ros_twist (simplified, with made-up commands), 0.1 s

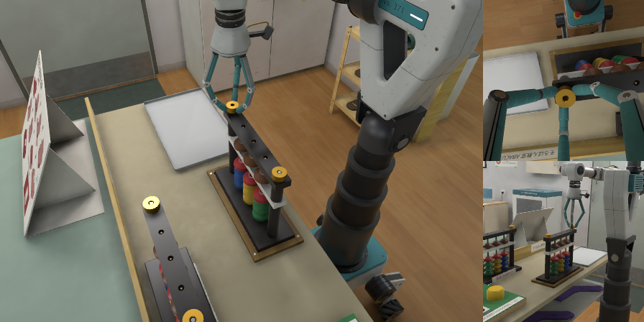R 332 -174 248, 0 0 -100, 62 78 0, 23, tips 0 -15 199, 17 11 199, -16 10 199. Base. Camera 607 465 765, -30 -63 -71, -91 42 0

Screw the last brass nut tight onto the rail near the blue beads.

twist: {linear: {x: 0.000, y: 0.000, z: 0.000}, angular: {x: 0.00, y: 0.00, z: 0.00}}
gripper: {position: 0.009}
thumb: {thumb_x: 0.000, thumb_y: 0.000, thumb_z: 0.000}
index: {index_x: 0.000, index_y: 0.000, index_z: 0.000}
middle: {middle_x: 0.000, middle_y: 0.000, middle_z: 0.000}
cmd_vel: {linear: {x: 0.000, y: 0.000}, angular: {z: 0.00}}
